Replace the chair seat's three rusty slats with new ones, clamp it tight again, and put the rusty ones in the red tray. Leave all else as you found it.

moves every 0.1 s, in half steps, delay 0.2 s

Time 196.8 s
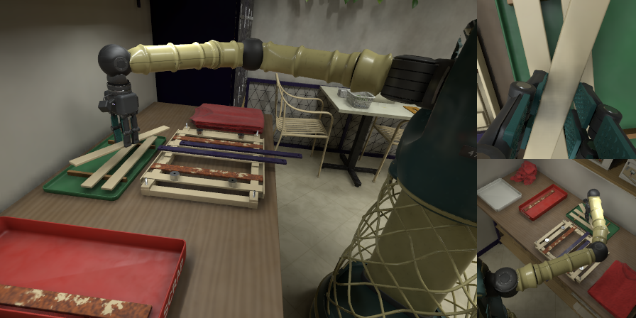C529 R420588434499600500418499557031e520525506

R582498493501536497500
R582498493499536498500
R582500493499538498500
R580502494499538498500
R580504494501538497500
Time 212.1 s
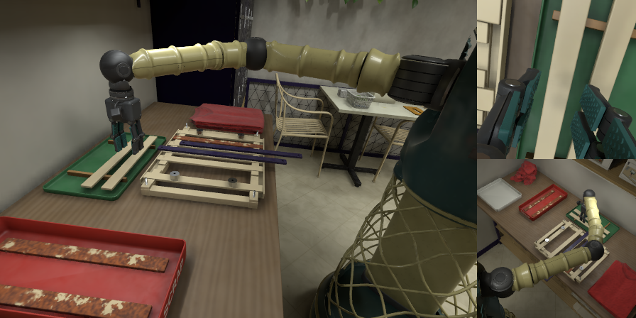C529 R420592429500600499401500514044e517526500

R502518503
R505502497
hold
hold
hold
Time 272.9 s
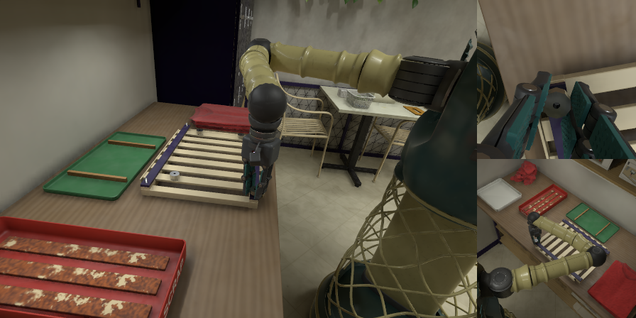C529 R517596388500600500427500568024e521527508

R502502499501604502500
R502502499501604502500
R502502499500602500500e498506501
R502502499500602500500
R502502499501600502514
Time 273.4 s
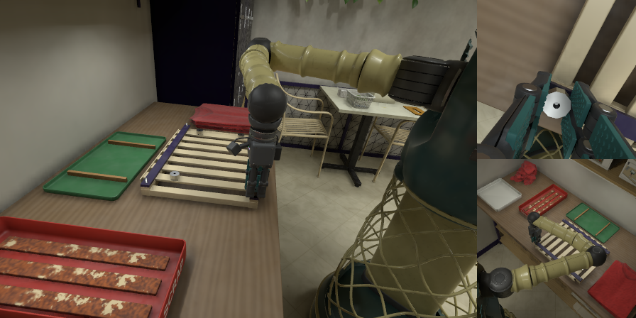C529 R517596388500600500513500599024e521527508

R502502499501570502513
R502500499
R502498499500474500500
R502498499499426498500
R502498499499404498500e499504503
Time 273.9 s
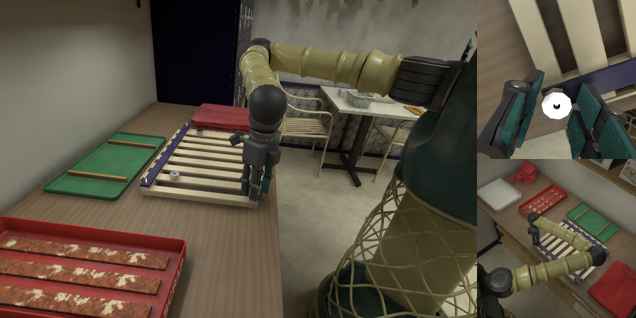C529 R518596388500600501566500575038e521527508

R500498500500398500500
R500500500500398500500
R502500499500398500500
R502500499500398500500
R502498499500398500500
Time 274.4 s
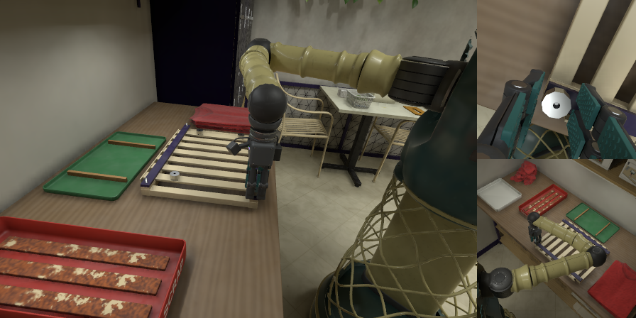C529 R518596388500600500490500599037e521527508

R500498500500398500500e498504501
R500500500500398500500
R503502501500398500500
R502498499500400500500
R502498499502398499500
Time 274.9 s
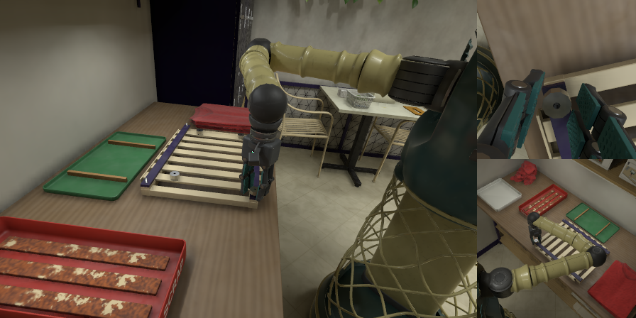C529 R517596388500600500413500549037e521527508

R502500499502398499500e497504499
R500500500500398500500
R500500500499398498500
R502498499500398500500
R502498499500398500500
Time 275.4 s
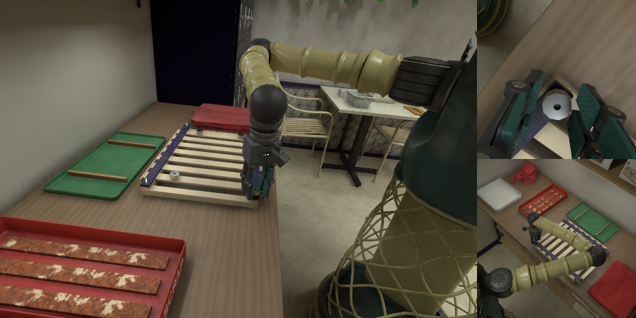C529 R518596388500600500409500457037e521527508

R502498499502400499500
R500500500502400499500e497504499
R500500500500398500500
R502500499500398500500
R502498499500400500483
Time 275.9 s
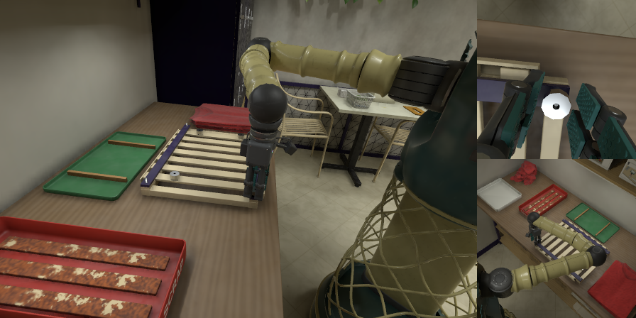C529 R518596388500600500491500400037e521527508

R502500499500430500500
R500500500500472500500
R502498499500526500500
R502498499500572500500
R502498499500596500500e498504501
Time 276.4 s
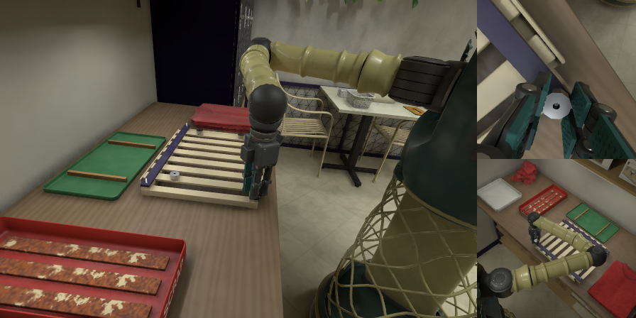C529 R518596388500600500547500412023e521526508

R502498499500602500500
R502498499500602500500
R502498499500600500500
R502498499500602500500
R502498499501602502500
